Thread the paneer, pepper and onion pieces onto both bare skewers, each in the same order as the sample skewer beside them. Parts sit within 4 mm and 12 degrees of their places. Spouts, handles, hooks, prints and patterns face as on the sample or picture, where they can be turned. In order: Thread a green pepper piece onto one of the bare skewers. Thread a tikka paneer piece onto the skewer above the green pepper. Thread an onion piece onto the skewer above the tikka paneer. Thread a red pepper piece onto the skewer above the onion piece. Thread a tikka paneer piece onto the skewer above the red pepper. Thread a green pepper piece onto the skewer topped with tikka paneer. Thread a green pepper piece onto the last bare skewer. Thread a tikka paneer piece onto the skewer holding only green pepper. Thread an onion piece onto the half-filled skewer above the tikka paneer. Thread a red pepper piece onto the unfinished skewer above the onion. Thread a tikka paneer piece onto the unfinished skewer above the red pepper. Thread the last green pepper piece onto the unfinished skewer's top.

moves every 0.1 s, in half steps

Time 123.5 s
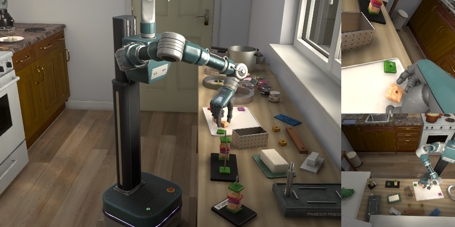C522 R557654600507599492427500432029t515516624i515576625m506544574r490540566l478539560e501576600

Rt500512500i500488500
Rt500511500i500488500
Ri501488500
Rt501502499i501496499l501500499
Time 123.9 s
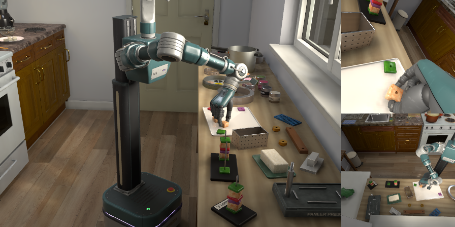C522 R557654600507599492427500432014t514526625i515566627m506544574r490540566l478539560e501576600

Rt501507498i501492497m500500497r500500497l501500498
Rt501510497i501492496l501500497
Rt501513497i501490497m500500497r500500497
Rt501513497i502489497m500500497r500500497l501500497
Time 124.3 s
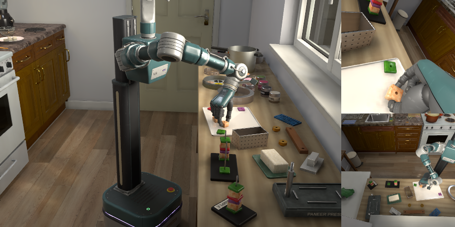C522 R557654600507599492427500432014t515526624i515565625m506544571r490540563l479539557e501576600

Rm500500497r500500497
Rm500500497r500500497l500500498
Rt501511497m500500497r500500497l500500498
R499492502
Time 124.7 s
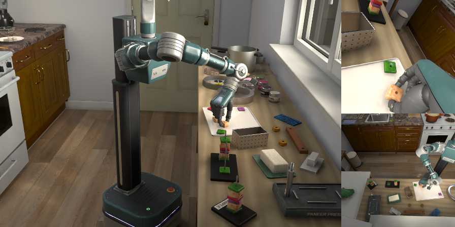C522 R557654600507599492427500432013t515527624i516565625m506544567r490540560l479540554e501576600

R499480502i501488497m500500497r500501497l500501498
R500462503
R500444503t501511498m500500497e489470507
R496430492500494500500m500501498r499501499l500501499e479462504
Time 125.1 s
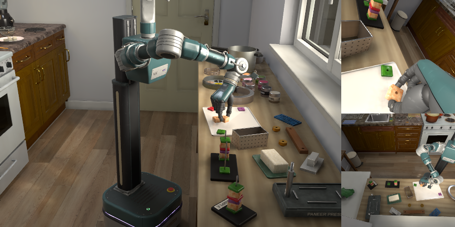C522 R557647600507599493427500432013t515526624i515565625m506544564r490541557l479541552e499572600

R494420472500486500500e465462495
R491428441500480500500e453472485
R488450407500476500500r500502499e443488475
R484468386500474500500e440500469
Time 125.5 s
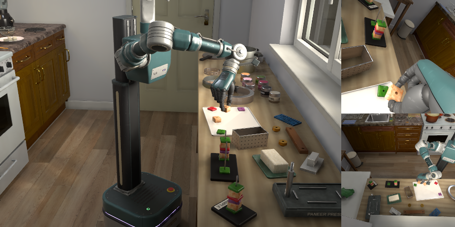C522 R555632587508600494437500422014t515526625i515565625m506545563r490542556l478541551e489566597

R483472381498474499500e443504469
R483470381498474499500e447506473
R483472381497474500500e454510478
R485472382497474500500e459526474
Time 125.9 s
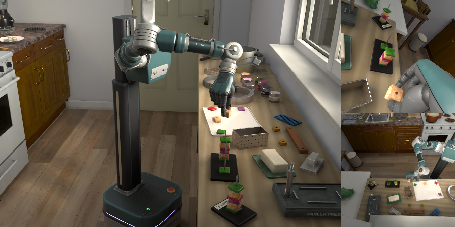C522 R552626560509600496453501412014t515526625i515565625m506545563r490543556l478541551e477567591

R483472381498474499500e465532474
R482474380498474499500
R483472381498474499500
R486474388498474499500
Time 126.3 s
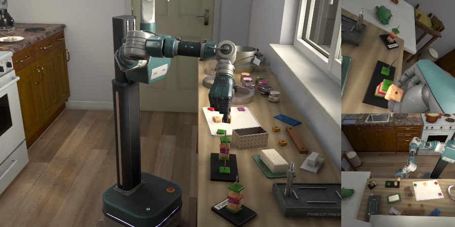C522 R548620534509600498472501404014t515526625i515565625m506545563r490543556l478541551e471572587

R486482393498476499500
R489492409497480497500
R491502426497484497500e524520499
R494506447497490500500
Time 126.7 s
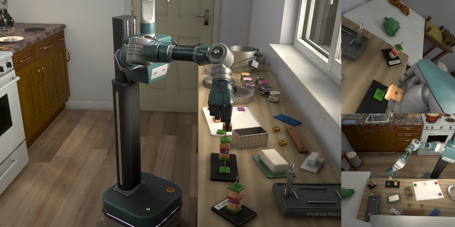C522 R545619513510599499487501401014t515526625i515565625m506545563r490543556l478541551e474577586

R498506465
R500508482498498499500
hold
hold
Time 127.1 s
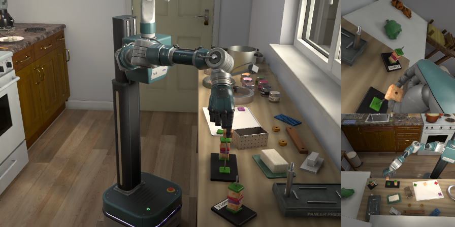C522 R544620507510599499489500401014t515526625i515565625m506545563r490543556l478541551e477579586

hold
hold
hold
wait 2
R499498507
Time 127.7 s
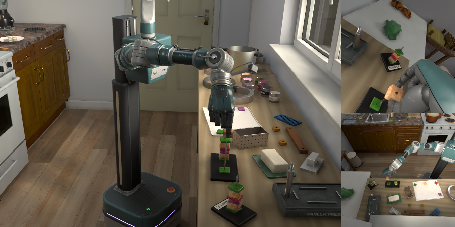C522 R545620507510599499489500401014t515526625i515565625m506545563r490543556l478541551e477579586

hold
hold
hold
R497506500t501516496i502486496
R496512499i503485496
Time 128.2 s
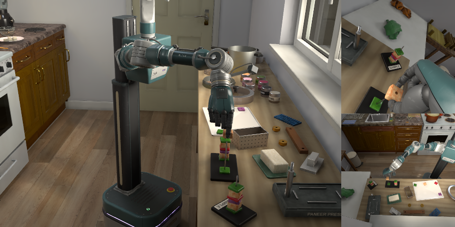C522 R544621507510599499489500401013t515527625i515565625m506545563r490543556l478541551e477579586

R496514499
R497512503
R499512504
R499510504
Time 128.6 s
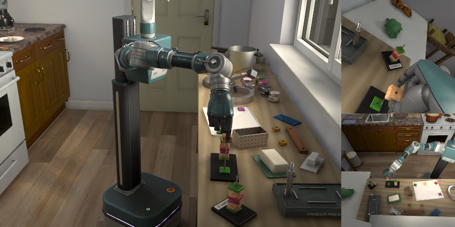C522 R544624506510599499489500401013t514527624i516565626m506545563r490543556l478541551e476581585

R499508504
R499506504
R499504504
R497506503
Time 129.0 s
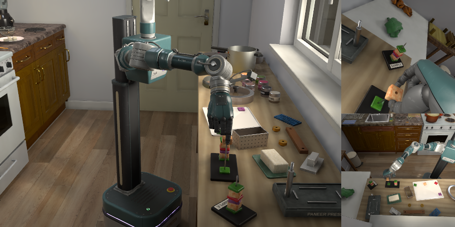C522 R544626507510599499489500401013t514527624i516565626m506545563r490543556l478541551e476581585

R497508503
R497514503
R497528503499500492500
R496544505499500486500
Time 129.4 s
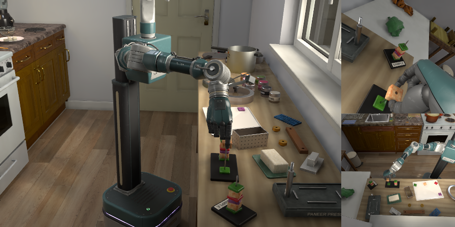C522 R544631507514599498489500401013t514527624i516565626m506545563r490543556l478541551e474583584

R493562505496500479500t503516496
R493574505497500475500e450532482
R493574505499500476500e459530487
R496566505499500479500e469528490
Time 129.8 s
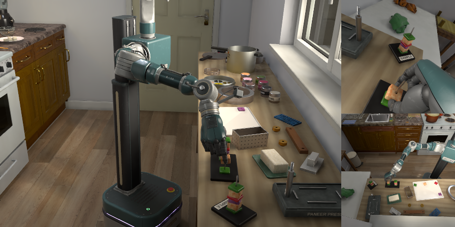C522 R544645507531595497489500401013t515527624i516565626m506545563r490543556l478541551e464588581

R499546504
R499526504
R499512504498500499500
R499506504
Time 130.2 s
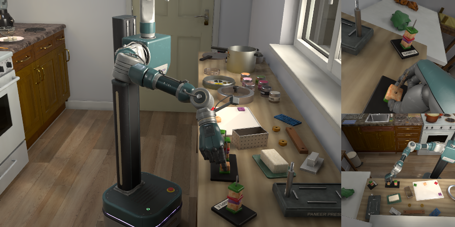C522 R544650507534594496489500401013t515527624i516565626m506545563r490543556l478541551e461591580

hold
R500504503
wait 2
R500500503t502512497i501488497
Rt500504499i500496499
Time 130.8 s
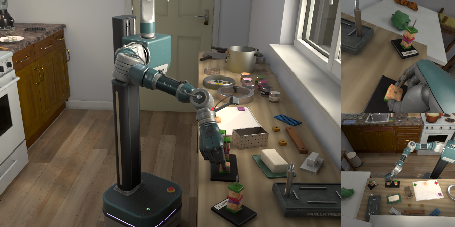C522 R544650507534594496489500401014t515526624i516566626m506545563r490543556l478541551e461591580

R500498503t500499500i500501500
R499494504t500499500i500501500
R499490504t500499500i500501500
R499482502t500498500i500502500
R500462503t500495500i500506500m500499502r500499501l500499501
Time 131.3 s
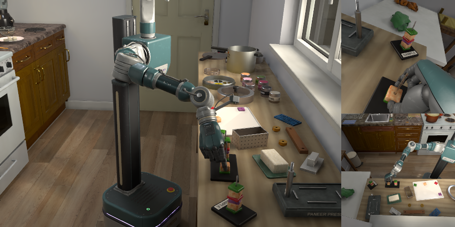C522 R544648507534594496489500401018t515524625i516569626m506545563r490543556l478541551e461591580

R499442504t500489499i500511499m500499505r500499502l500499504
R499422504t500492500i499508500m500500506r500498506l500499503
R501404508500498500500t500496500i499504500m500500506r500499504l501499506e502468507
R509400530499488502500m500500506l501499504e495458509
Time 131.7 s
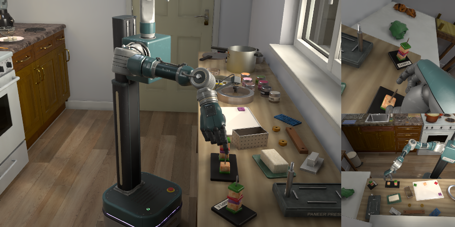C522 R544630508534594497490500400031t515515624i515578626m506544570r490541561l478540557e460585581

R515408558497476503500m500499505r500498503l501499504
R522444587496468505500r500498503
R530482609496462505500r500499503
R535504619496458505500
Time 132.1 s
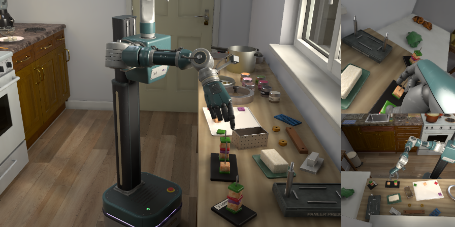C522 R549620528531595502516497401030t515515624i515578626m506543574r490539564l479539559e453580582

R537510620496458505500r500501501e479498501
R535510619496460505500r500501501e490492502
R534510620496460505500r500501501
R534510620496458505500
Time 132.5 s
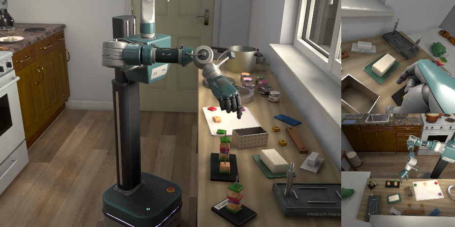C522 R557623554526596507545494411030t515515624i515578626m506543574r490540566l479539560e450579582

R534510620496458505500
R534512620496460505500e519492502
R537512620498460506500e526490503
R537510620498458506500e533490504
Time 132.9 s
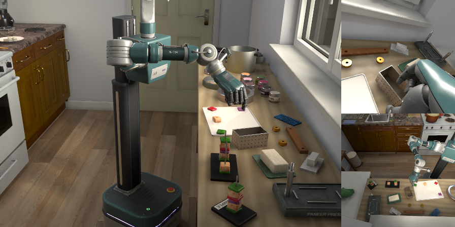C522 R565626579519597511571494429030t515515624i515578626m506543574r490540566l479539560e454578583

R535510619496458505500e537490505
R534510620497460503500e543490507
R534510620497460503500e549490509
R534510620496460505500e557490513
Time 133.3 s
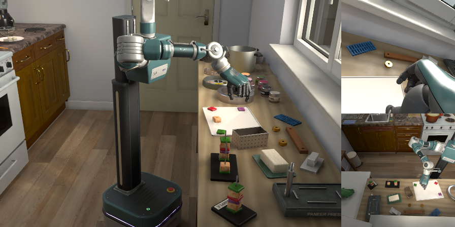C522 R572628605512598513589495455030t515515624i515578626m506543574r490540566l479539560e464575584

R534512620496460505500e563494515
R534512620496460505500e567496519
R533516617496460505500e571496524
R531532610496460505500e574508524
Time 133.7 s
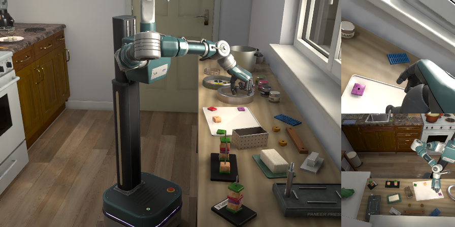C522 R580632631504599512599498484030t515515624i515578626m506543574r490540566l479539560e479573589

R529552598496462505500e570520521
R520564573497468503500e557528515
R514566550499478502500e539530509
R506554528500488500500
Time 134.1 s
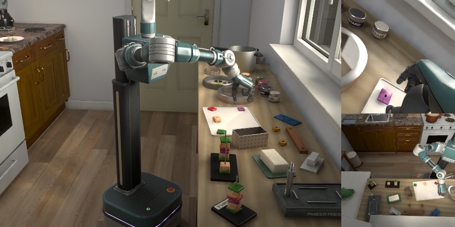C522 R584646645499599510600501505030t515515624i515578626m506543574r490540566l479539560e492578593

R503536515
R501518508
hold
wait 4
R500498500
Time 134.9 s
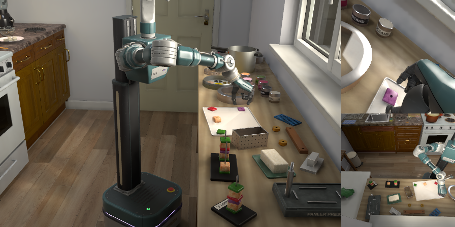C522 R584649646499599511600500506030t515515624i515578626m506543574r490540566l479539560e494580594

hold
hold
hold
R499508502
R497518503
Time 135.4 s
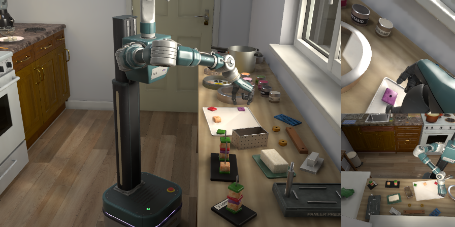C522 R584649646499599511600500506030t515515624i515578626m506543574r490540566l479539560e494581593

R497524503
R497526503
R497522503498498499500
R497516503
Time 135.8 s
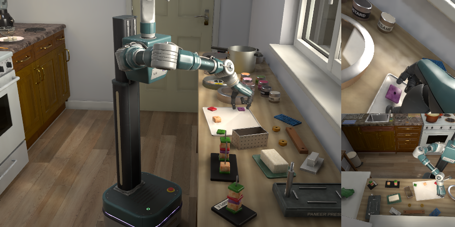C522 R584655646499599510600500506030t515515624i515578626m506543574r490540566l479539560e495584593

R499508504500500500500
hold
Ri500500499
R499504502
Rt500503500i500496500
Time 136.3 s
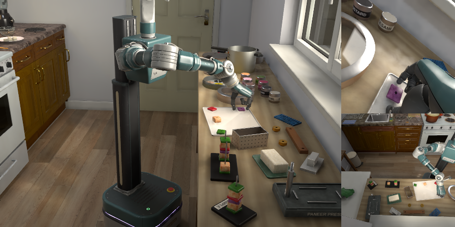C522 R584655646499599510600500506030t515515624i515578625m506543574r490540566l479539560e495584593

Rt500509500i500491500
Rt500512500i500489500
Rt500512500i500488500
Rt501512500i501488500
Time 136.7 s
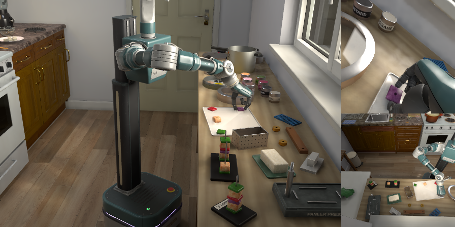C522 R584655646499599511600500506017t515523625i515567625m506543574r490540566l479539560e495584593

Rt501504500i501496500
Rt501505498i501496498m500500499r500500499l500500499
Rt501509497i501493497m500500497r500500497l500500497
Rt501511497i501492497l501500497
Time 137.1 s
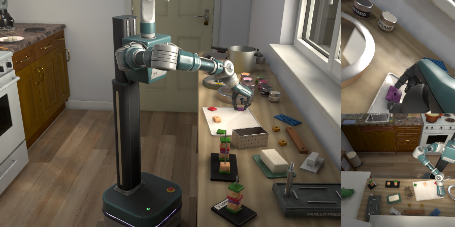C522 R584655646499599510600500506016t515523624i515565625m506544573r490540564l479539558e495584593

Rt501512498i501491498m500500497r500500497
Rm500500497r500500497l501501497
Rm500500497
Rm500500497r500500497l500500498
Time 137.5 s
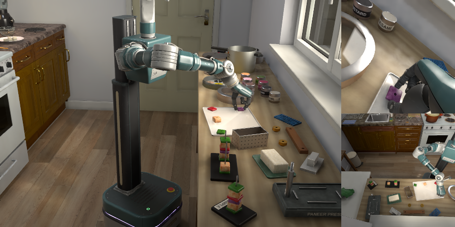C522 R584655646499599510600500506015t515524625i515564625m506544569r490540561l479540555e495584593

R500502503m500500497r500500497l500500498
R500492503
R500476503m500500497r500501498l500501498e496484502
R500452503e490472502
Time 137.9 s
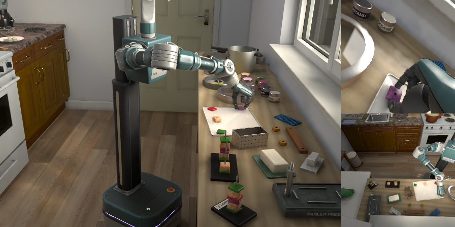C522 R584653646499599510600500506014t515525625i515565625m507544566r491540558l479540552e495583593

R497434503500502500500e487468503
R497416500500510500500m500501498r499501499l500501499e483460505
R496406489500520500500e478450508
R485422452500530500500
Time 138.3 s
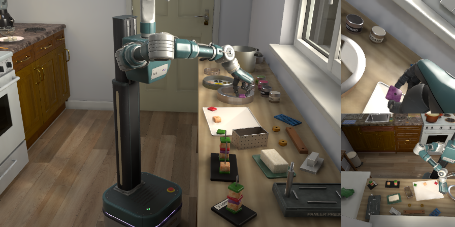C522 R583636645500599511600500498014t515525625i515565625m507545563r490542557l478541551e491573594

R473446413500538500500r500502499l500501500
R466470390500542500500
R467484383499542502500e438494478
R467488383499542502500e441494483
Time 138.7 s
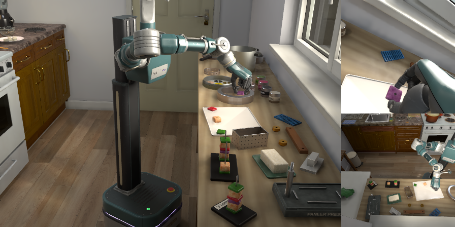C522 R577628622504599511595500469015t515525625i515565625m507545563r490543556l478542551e477570589

R467488385497542500500
R465488384497542500500
R467488383499542502500e458506489
R467486383500542500500e462504493
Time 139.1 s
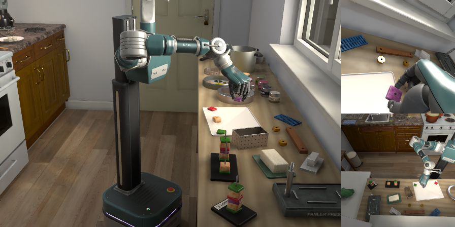C522 R569626595506599509580500440014t515525625i515565625m507545563r490543556l478542551e466571586

R465486384498542499500e468508492
R465488384497542500500e477506494
R465488384499542502500e485504496
R467486383499542502500e491504498
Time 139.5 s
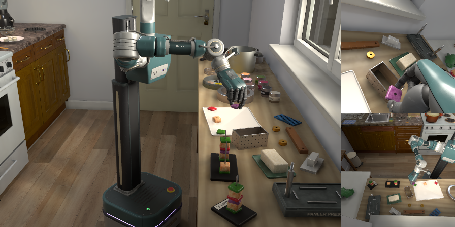C522 R562623569509599507557500418014t515525625i515565625m507545563r490543556l478542551e460572585

R467486383497542500500e498506499
R465486384497542500500e506506499
R465488384500540500500e516504500
R467488385500542500500
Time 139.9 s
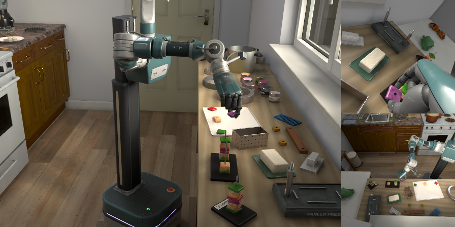C522 R554621542510599504529501404014t515525625i515565625m507545563r490543556l478542551e461573585

R468488387497542500500
R468492394497538500500
R472496405497534500500
R476502421497530500500e555516506
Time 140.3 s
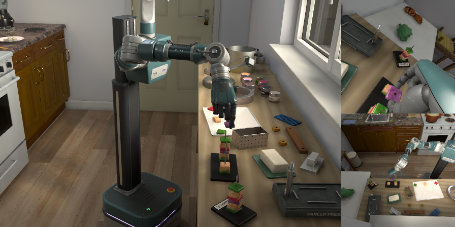C522 R547619518511599501500501400014t515525625i515565625m507545563r490543556l478542551e469576585

R484508438499522502500e556518510
R488510457499512502500
R492508475
R493502489
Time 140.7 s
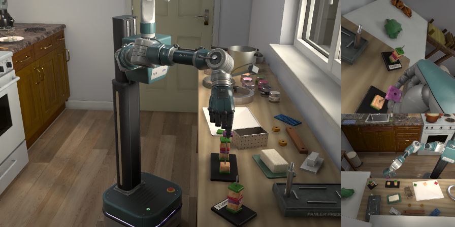C522 R545621507510600500489501401014t515525625i515565625m507545563r490543556l478542551e478579586

R497500500498500499500
hold
hold
hold
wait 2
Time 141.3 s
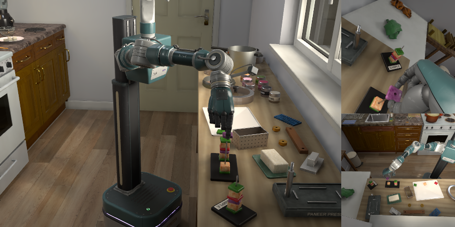C522 R544621507510599499489500401014t515525625i515565625m507545563r490543556l478542551e478579586

R499496504
hold
hold
hold
R498506506
